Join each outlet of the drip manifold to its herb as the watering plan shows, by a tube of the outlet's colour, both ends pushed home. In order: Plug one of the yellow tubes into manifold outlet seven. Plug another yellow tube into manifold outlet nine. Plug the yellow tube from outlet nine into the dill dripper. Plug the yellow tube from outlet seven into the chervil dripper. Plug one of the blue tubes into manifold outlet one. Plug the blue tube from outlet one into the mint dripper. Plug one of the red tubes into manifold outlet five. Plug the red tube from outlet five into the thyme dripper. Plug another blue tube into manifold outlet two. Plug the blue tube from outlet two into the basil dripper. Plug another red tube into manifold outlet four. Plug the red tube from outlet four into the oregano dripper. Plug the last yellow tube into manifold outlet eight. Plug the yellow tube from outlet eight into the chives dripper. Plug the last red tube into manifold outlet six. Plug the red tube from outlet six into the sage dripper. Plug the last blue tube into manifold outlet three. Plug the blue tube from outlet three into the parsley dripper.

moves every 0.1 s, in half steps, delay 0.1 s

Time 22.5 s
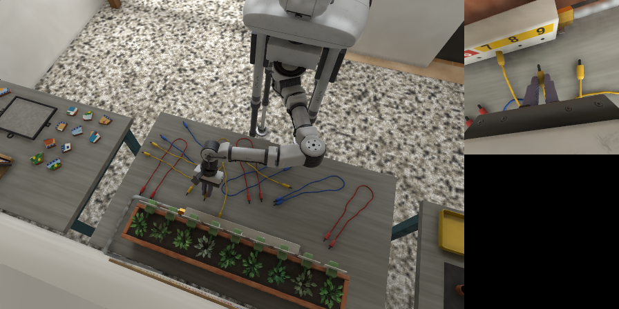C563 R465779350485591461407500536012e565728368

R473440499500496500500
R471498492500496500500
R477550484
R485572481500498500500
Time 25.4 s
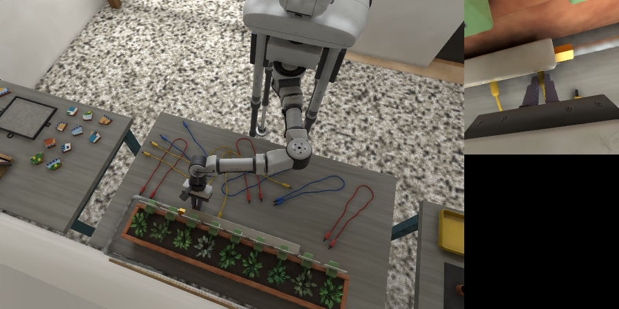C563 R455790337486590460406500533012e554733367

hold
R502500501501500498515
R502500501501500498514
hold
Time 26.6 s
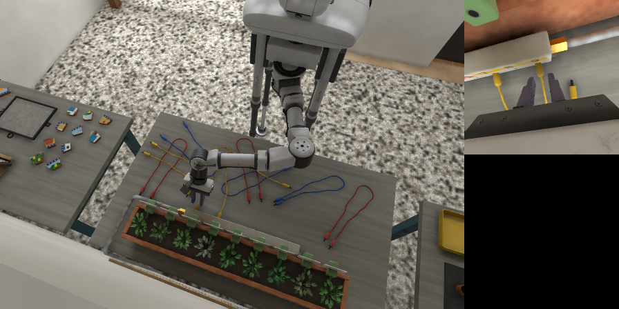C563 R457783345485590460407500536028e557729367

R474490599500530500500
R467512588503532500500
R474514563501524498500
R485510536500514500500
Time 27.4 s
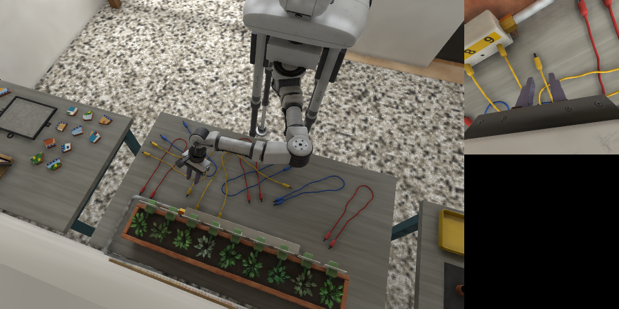C563 R451783365476591465417500556029e553729367

R491510483507490498500
R485522471509482495500
R483530464512478491500
R487534472509484495500
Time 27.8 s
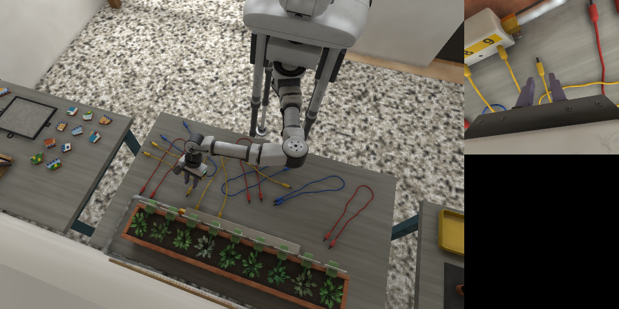C563 R448787359484594469411500546029e547731367

R492534484504492498500
R497524490
R498514496
R500508500500500500500
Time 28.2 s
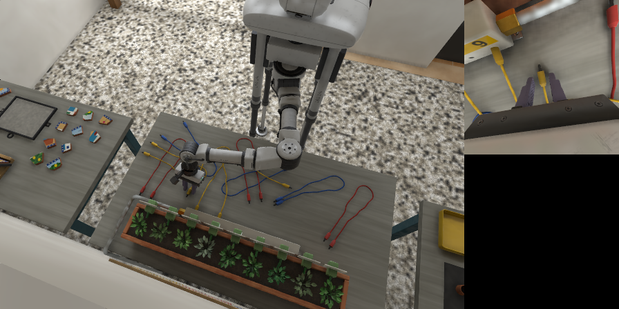C563 R447793357486594470410500543029e545734367

hold
hold
R500500500500500500471
hold
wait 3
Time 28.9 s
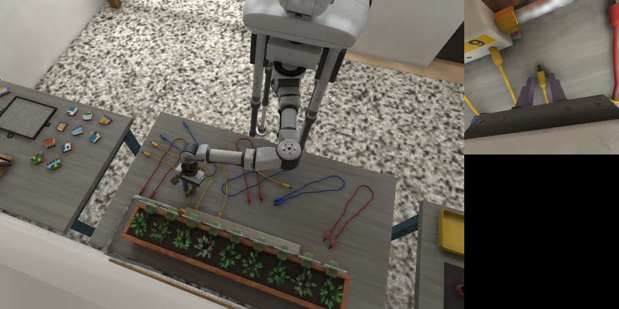C563 R447793357486595471410500543021e545734367

hold
hold
hold
R501482498
R503460500
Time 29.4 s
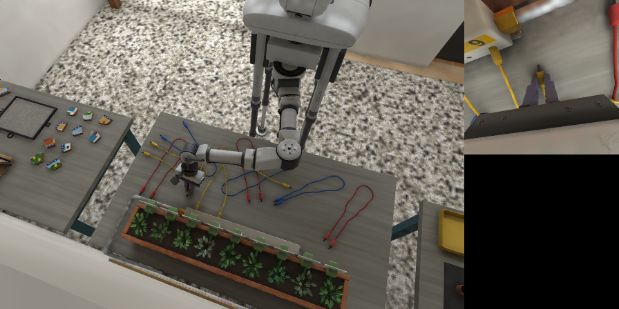C563 R447793357486595471410500543012e545733367

R504428498
R505404496500498500500
R509392495
R516394492497498500500e512454507
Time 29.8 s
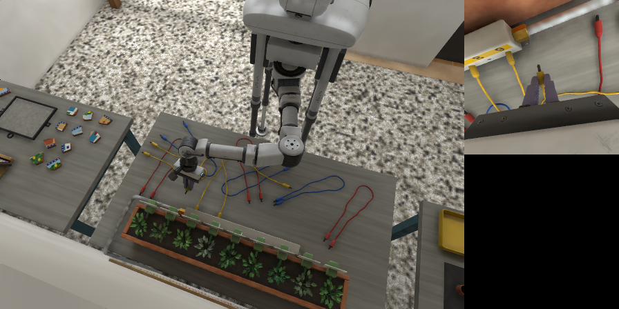C563 R448773356486594470409500542012e547724368

R538406481496494502500
R559426467493492502500
R569462450490490503500
R566496438489490504500
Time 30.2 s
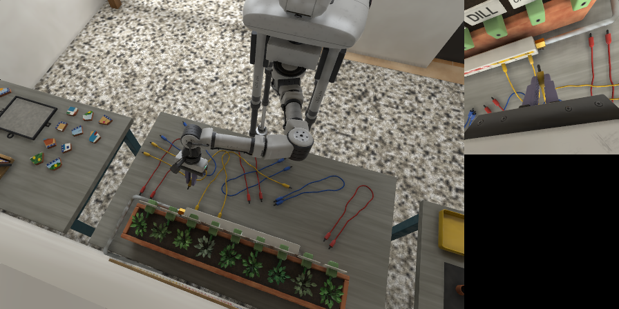C563 R459758349486592464407500537012e557717369

R538520431492492504500
R509530436
R493528454497498500500
R494518472
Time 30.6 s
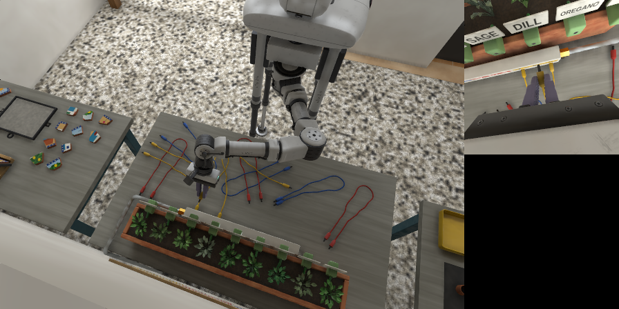C563 R464762337486591461406500534012e561720369

R497506488
R498502496
hold
R500500500
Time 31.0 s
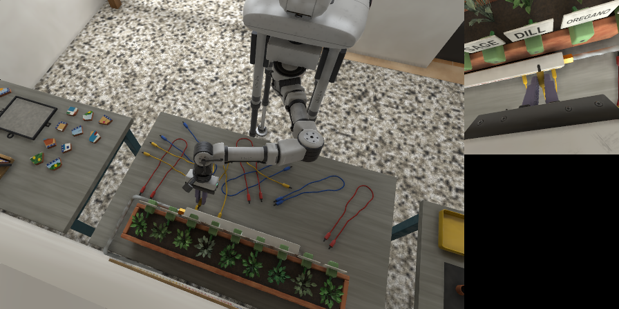C563 R463764335486590460406500533012e561721369

hold
hold
R498500493
R494502485
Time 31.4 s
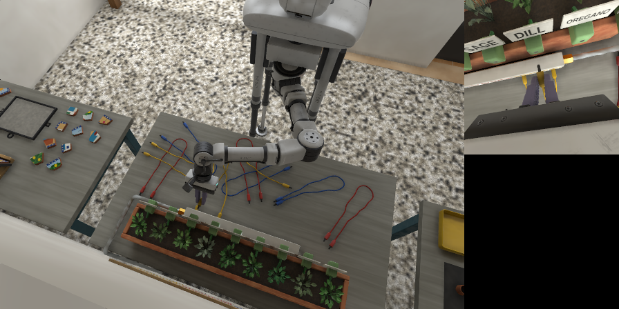C563 R463764335486590460406500533012e561721369

R490502477
R489502471
R490500474
R492500478
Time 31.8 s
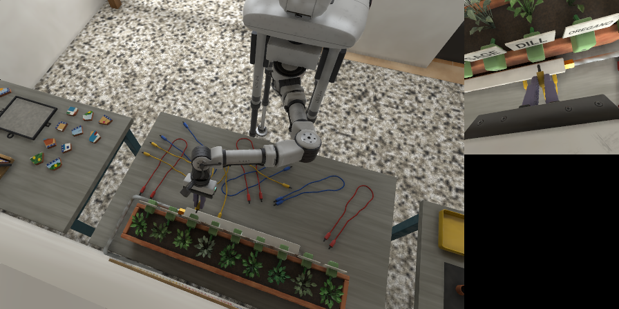C563 R461764330486591460406500533012e558721368

R492500478
R493500477
R493500479
R495500481
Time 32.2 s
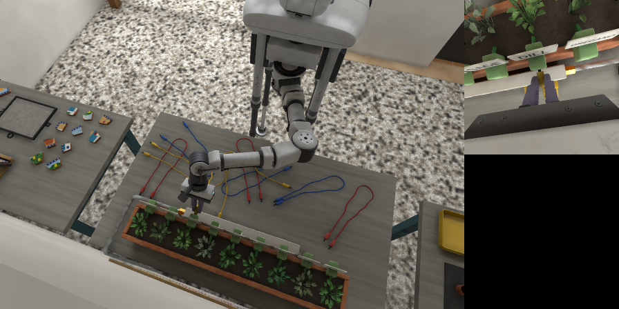C563 R459764326486591461406500533012e555722368

R495500486
hold
hold
R498502493
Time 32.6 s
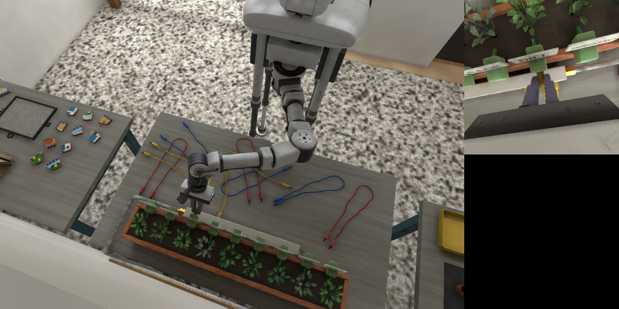C563 R459764326487591461406500533012e555722368

R500502500
R502502501
hold
hold
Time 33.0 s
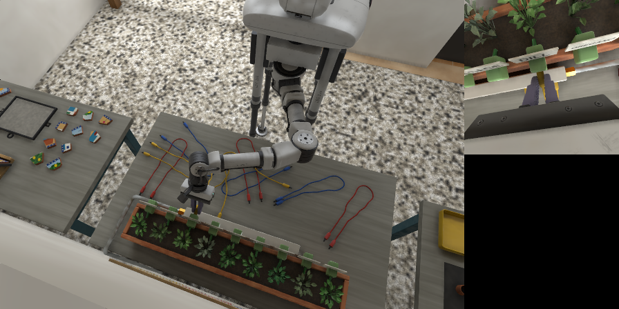C563 R459764326486590460406500533012e556721368

R502500501501500498514
hold
hold
hold
hold
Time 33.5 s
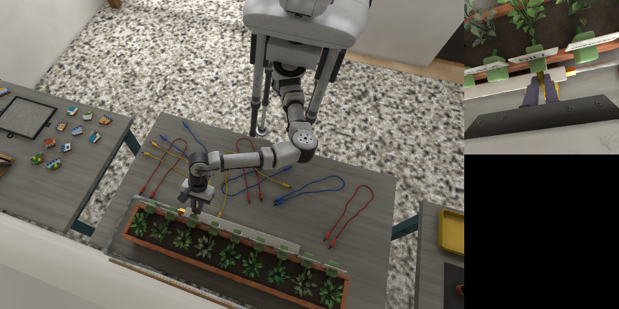C563 R460764326486591460406500534026e556721368

hold
R502492507500498500500
R507476521502496501500
R519454538503492502503
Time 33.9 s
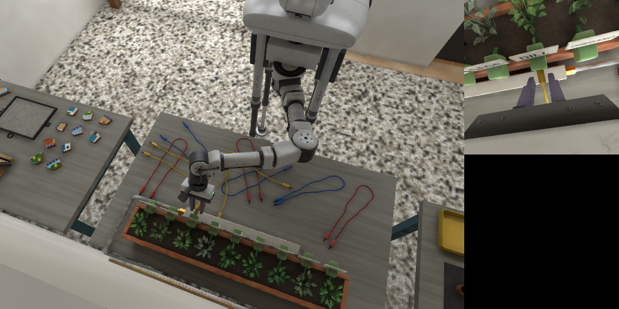C563 R460762328486591460405500532026e557720368

R538430555504484501500
R564424560507470501500
R593436557512452501500
R614464549514438501500e565476518
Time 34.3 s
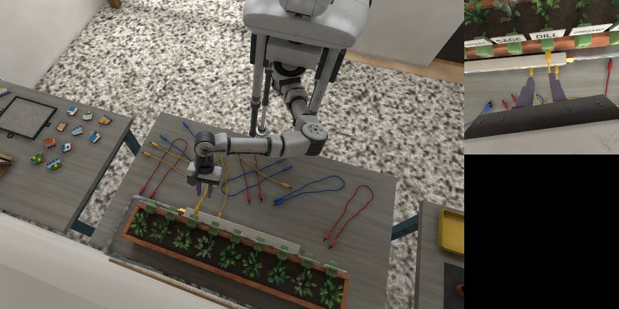C563 R474747340494593463401498510029e566711372

R627498548514428498500
R629526550511424499500
R627542548505422496500e581484530
R623552548502424494500e576470539
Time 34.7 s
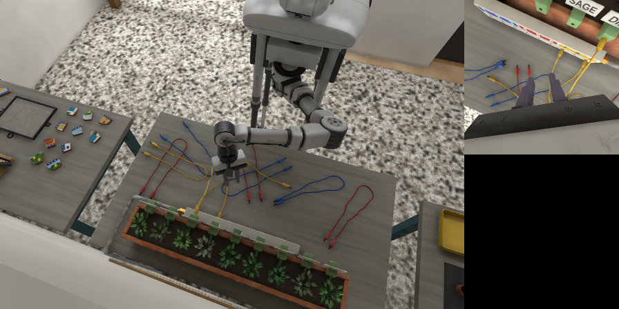C563 R501751350513595471410499457029e582709377

R618560547501430493500e569478538
R611570543499436492500
R602580539496442492500
R593586534493450492500
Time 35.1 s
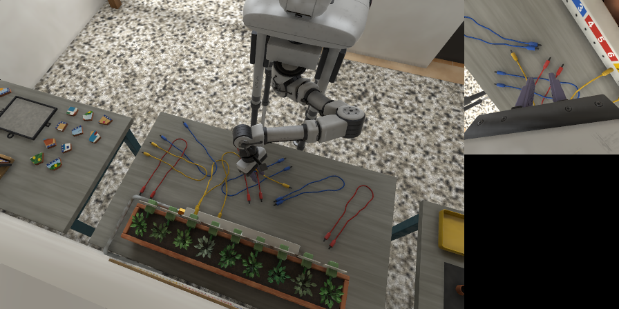C563 R524765360530593479440501420029e597707384

R582588531493458492500
R566578526495466494500
R544558519498478496500
R524534511498488499500
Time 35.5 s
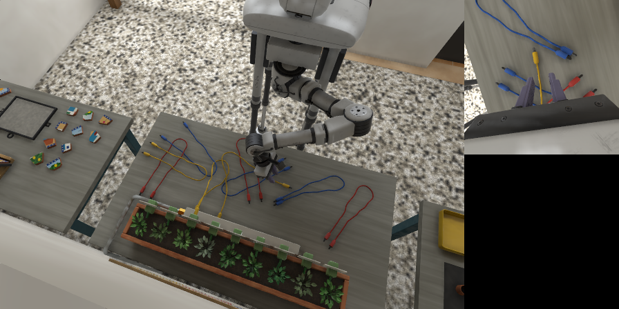C563 R539782366539591485463500407029e604711388

R509514505
hold
hold
R509504495500502500500
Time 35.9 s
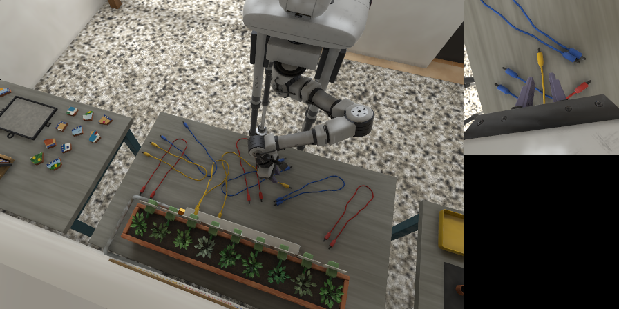C563 R540783366539591485464500407029e605712388

R523510490502506501500
R539518482504508505500
R547526478504510505500
R541532484502508504500
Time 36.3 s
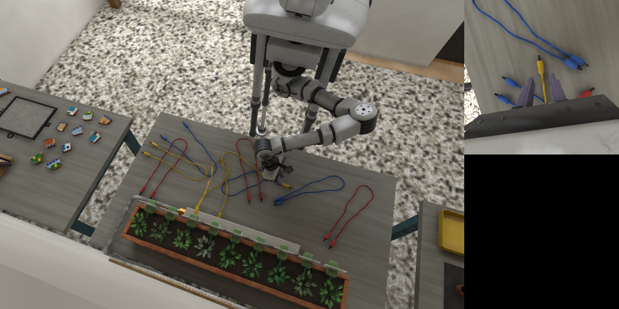C563 R548788362535592484458500409029e612715393

R523534490
R509528495
R504518498
hold
